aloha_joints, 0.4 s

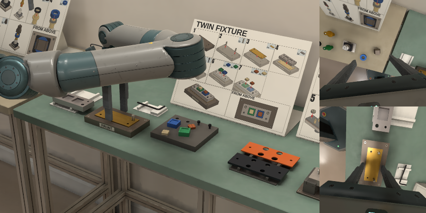R joints -24 99 24 139 95 -83 -13, 366 -417 42, 0 0 -100, 91 -43 0, 64. L joints 114 11 -90 64 -70 104 -125, 672 36 283, 0 0 -100, 0 -100 0, 128. Torso joints 579. Camera -1098 -820 817, 88 16 -45, 17 -98 -1
[1.998, 0.188, -1.578, 1.112, -1.222, 1.817, -2.175, 1.00, -0.424, 1.734, 0.426, 2.420, 1.664, -1.457, -0.221, 0.50, 0.579]

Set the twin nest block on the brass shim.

[1.997, 0.188, -1.578, 1.112, -1.222, 1.816, -2.176, 1.00, -0.591, 2.067, 0.585, 2.394, 1.806, -1.233, -0.069, 0.53, 0.580]
